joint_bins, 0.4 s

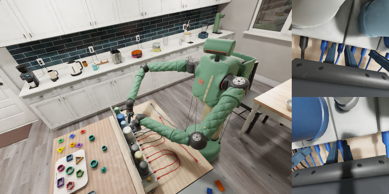R joints 83 51 -103 95 -101 45 -127, 877 -272 58, 35 28 -90, -4 -95 -31, 14. L joints 74 17 -90 84 -119 60 -106, 882 -141 60, 34 -29 -89, -2 -95 30, 23. Torso joints 697. Base. Camera 1055 684 1120, -31 -72 -62, -88 47 -10

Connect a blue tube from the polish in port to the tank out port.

141 132 123 146 99 146 193 64 135 131 129 144 113 155 178 64 127 128 128 128
